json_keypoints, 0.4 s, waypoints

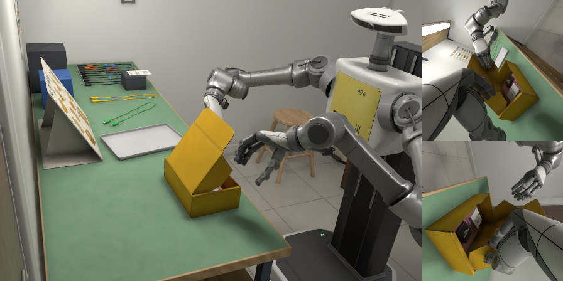R 672 -68 937, 71 8 -70, -10 99 2, 0, tips 16 32 133, 23 45 132, 6 47 133, -11 48 129. L 615 202 973, 51 -10 -86, -13 97 -19, 70, tips 11 -4 134, 25 -90 136, 7 -90 135, -11 -89 132. Base. Camera 1098 1002 1510, -37 -82 -44, -92 38 7
{"right": {"points": [586.8, -77.9, 1020.2, 673.3, -77.7, 936.5, 671.3, -57.8, 936.8], "thumb": [15.7, 32.5, 133.0], "index": [22.8, 45.3, 132.4], "middle": [5.9, 46.9, 133.1], "ring": [-10.7, 48.2, 129.5]}, "left": {"points": [553.9, 213.6, 1075.9, 609.0, 245.2, 964.7, 620.3, 157.9, 981.6], "thumb": [11.0, -4.2, 133.9], "index": [24.7, -90.2, 135.6], "middle": [6.9, -90.0, 135.4], "ring": [-11.1, -89.5, 131.5]}, "base": [0.0, 0.0, 0.000]}

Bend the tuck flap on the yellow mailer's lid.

{"right": {"points": [587.5, -78.8, 1019.2, 673.9, -78.6, 935.3, 671.9, -58.7, 935.7], "thumb": [16.7, 59.5, 123.0], "index": [16.8, 27.3, 121.4], "middle": [5.2, 42.0, 130.1], "ring": [-11.6, 48.2, 129.4]}, "left": {"points": [583.0, 235.3, 1068.5, 613.7, 257.8, 939.9, 648.4, 152.7, 985.6], "thumb": [9.1, 10.2, 133.1], "index": [24.7, -106.6, 135.7], "middle": [6.8, -106.3, 135.6], "ring": [-11.1, -107.2, 131.7]}}
